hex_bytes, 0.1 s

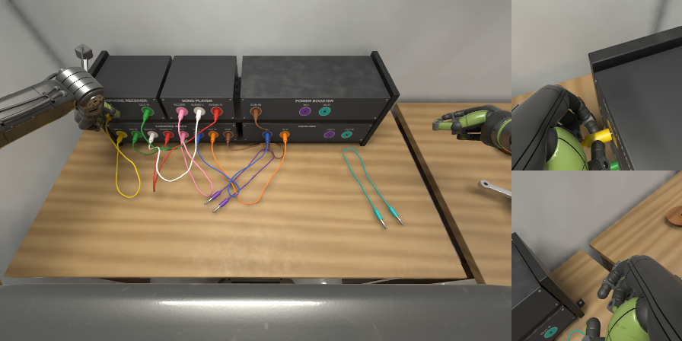R 430 376 372, -51 66 55, 81 17 55, 14, tips 17 26 106, 17 67 108, 6 43 74, -10 40 66, -22 39 59. L -439 478 485, 15 88 45, 98 -18 1, 1, tips 17 -34 106, 19 -55 109, 7 -45 62, -10 -43 56, -22 -42 51. Base. Head 0 58. Camera 640, 0 85 53, 100 0 0

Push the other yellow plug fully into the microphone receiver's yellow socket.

800800800800800800D9F800800800800800800800800800800800800800800800800800800800800800FFB800800800800800800800800800800800800800800800800800800800800
